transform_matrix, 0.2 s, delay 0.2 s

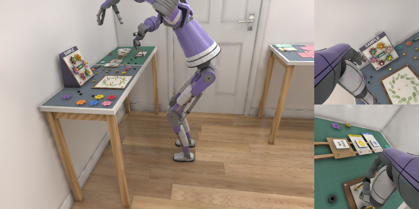R 440 -315 857, 3 -1 -100, 66 -75 3, 3, tips 18 33 106, 18 59 108, 6 44 64, -11 42 57. L 399 325 1180, 0 0 -100, -100 0 0, 96, tips 15 12 123, 21 -106 124, 4 -106 125, -13 -107 122. Base. Camera -70 1551 1346, 17 -86 -48, -99 -16 -5
right matrix: 0.753 0.657 0.032 0.440 0.657 -0.753 -0.014 -0.315 0.015 0.031 -0.999 0.857; gripper: 0.003; thumb: 0.018 0.033 0.106; index: 0.018 0.059 0.108; middle: 0.006 0.044 0.064; ring: -0.011 0.042 0.057
left matrix: -0.001 -1.000 -0.001 0.399 -1.000 0.001 0.000 0.325 0.000 0.001 -1.000 1.180; gripper: 0.096; thumb: 0.015 0.012 0.123; index: 0.021 -0.106 0.124; middle: 0.004 -0.106 0.125; ring: -0.013 -0.107 0.122
base: 0.000 0.000 0.000

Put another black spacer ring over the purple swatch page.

right matrix: 0.754 0.657 0.033 0.440 0.657 -0.754 -0.014 -0.314 0.015 0.032 -0.999 0.849; gripper: 0.000; thumb: 0.018 0.034 0.105; index: 0.019 0.054 0.106; middle: 0.007 0.044 0.064; ring: -0.010 0.041 0.058
left matrix: -0.001 -1.000 -0.001 0.398 -1.000 0.001 0.000 0.325 0.000 0.001 -1.000 1.180
